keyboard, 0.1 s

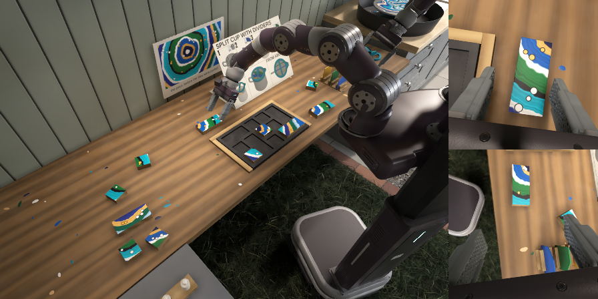R 579 607 1049, -53 84 -14, -66 -31 68, 94. L -43 771 911, -44 82 -37, -64 1 77, 68. Base. Camera 844, -1 74 67, 100 1 0

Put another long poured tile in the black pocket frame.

L> a2 f2 w3
